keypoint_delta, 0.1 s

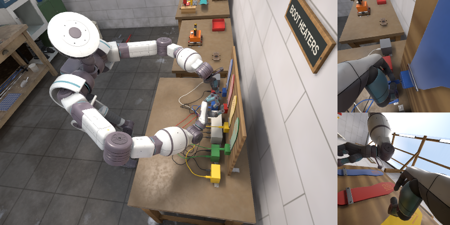R 216 812 695, 96 -15 25, -27 -73 63, 11, tips 24 36 134, 26 80 135, 9 55 93. L 242 981 930, 37 84 -40, -4 -42 -91, 0, tips 25 -42 133, 27 -68 136, 9 -56 78. Base. Camera 1127, -9 78 62, 99 11 0

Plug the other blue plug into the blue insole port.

R501500500t500500500i500500500m500500500 L501500500501501500501501500t502492497i502508496m500500500 B500500500
